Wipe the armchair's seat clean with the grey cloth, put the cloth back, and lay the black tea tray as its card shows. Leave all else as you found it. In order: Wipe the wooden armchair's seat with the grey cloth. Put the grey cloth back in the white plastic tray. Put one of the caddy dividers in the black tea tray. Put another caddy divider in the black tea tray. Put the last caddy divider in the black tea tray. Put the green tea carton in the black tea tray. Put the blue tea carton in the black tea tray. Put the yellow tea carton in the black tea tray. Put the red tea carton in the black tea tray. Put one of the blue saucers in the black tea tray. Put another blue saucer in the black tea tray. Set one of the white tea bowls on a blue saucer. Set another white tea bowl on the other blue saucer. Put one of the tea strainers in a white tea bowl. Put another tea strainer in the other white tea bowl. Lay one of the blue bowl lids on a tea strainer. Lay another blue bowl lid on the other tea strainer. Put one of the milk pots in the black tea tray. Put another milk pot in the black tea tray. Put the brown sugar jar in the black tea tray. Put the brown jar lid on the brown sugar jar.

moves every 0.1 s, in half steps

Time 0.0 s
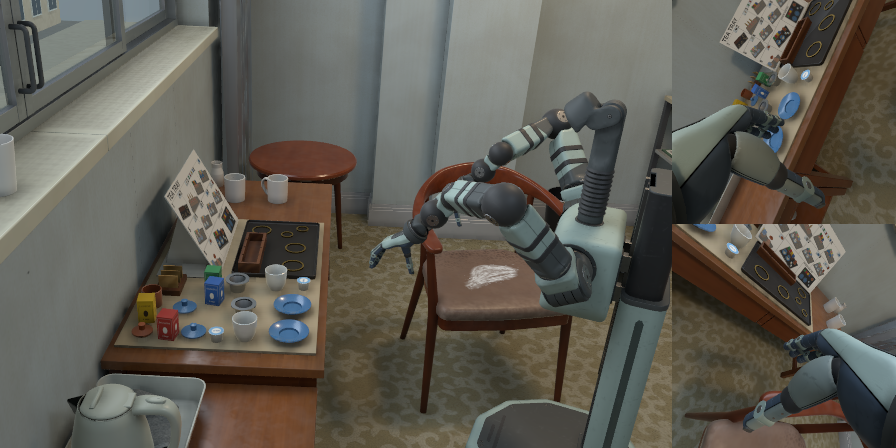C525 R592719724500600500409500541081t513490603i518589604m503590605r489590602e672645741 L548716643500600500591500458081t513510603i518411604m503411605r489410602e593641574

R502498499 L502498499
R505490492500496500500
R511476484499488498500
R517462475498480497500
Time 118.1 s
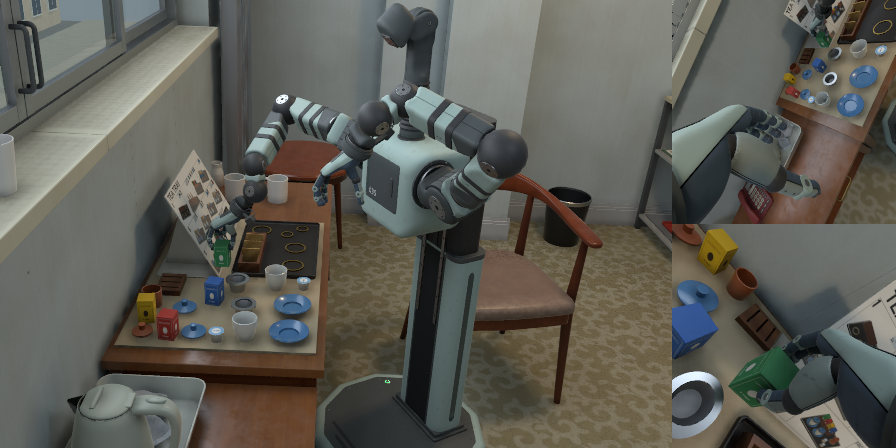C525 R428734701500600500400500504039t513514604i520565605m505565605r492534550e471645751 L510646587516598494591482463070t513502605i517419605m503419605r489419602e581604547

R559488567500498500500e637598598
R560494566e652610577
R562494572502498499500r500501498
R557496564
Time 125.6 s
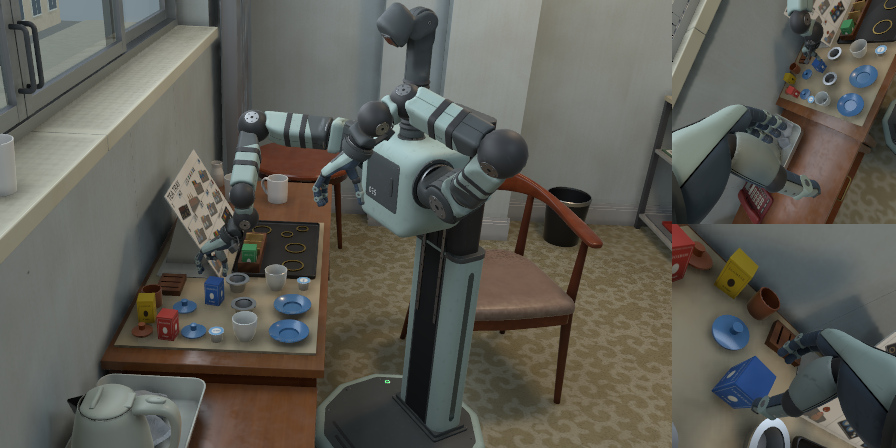C525 R424742674500600500403500525057t512504605i520574606m505574605r492534555e451646711 L510646587516598494591482463070t513502605i517419605m503419605r489419602e581604547

hold
hold
hold
R505510497
R507522493
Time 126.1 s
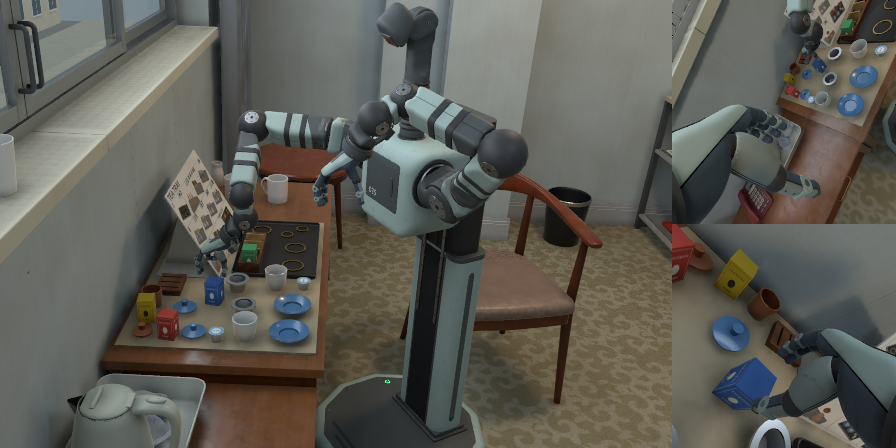C525 R424743673500600500403500525057t512504605i520574606m505574605r492534555e450647711 L510646587516598494591482463070t513502605i517419605m503419605r489419602e581604547

R508530495
R505532497
R503532501
R503526501
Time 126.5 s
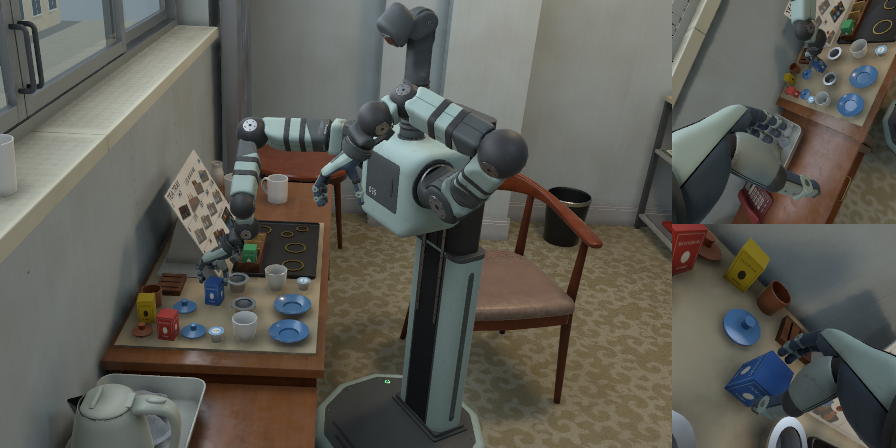C525 R425750672500600500403500525057t512504605i520574606m505574605r492534555e450651708 L510646587516598494591482463070t513502605i517419605m503419605r489419602e581604547

R503516501
R500504500499500503500
hold
hold
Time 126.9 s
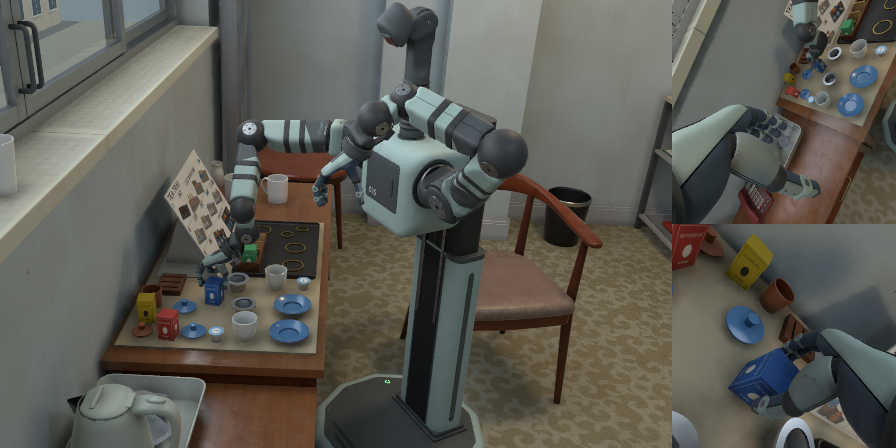C525 R424752672499600500403499525057t512504605i520574606m505574605r492534555e450652707 L510646587516598494591482463070t513502605i517419605m503419605r489419602e581604547

Rt500501500i500499500m500498500
Rt500504500i500496500m500495500
Rt500508500i500492500m500491500
Rt500511500i500490500m500489500
Rt500510500i500490500m500495500
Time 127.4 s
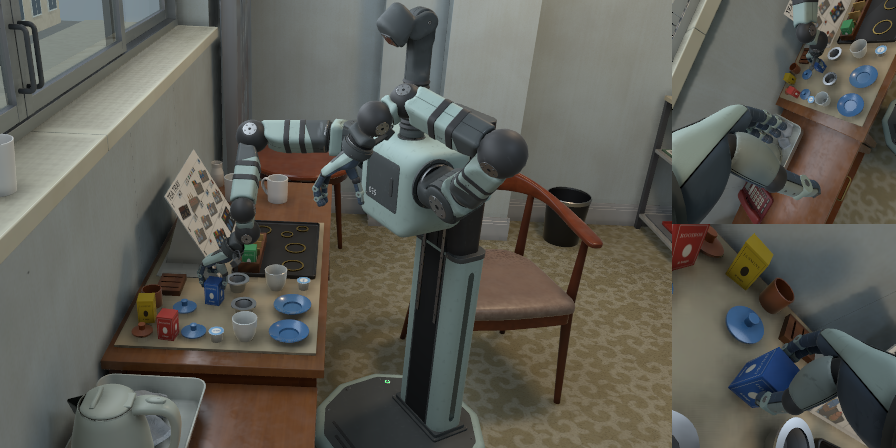C525 R425752672499600500403499525041t513512605i520565606m505565605r492534555e450652707 L510646587516598494591482463070t513502605i517419605m503419605r489419602e581604547

Rt500503500i500495500m500495500
Rt500500499i500499500m500499500
Rt501505499i500498499m500496499r500500499
R503496501t501509499i500497499r500500497
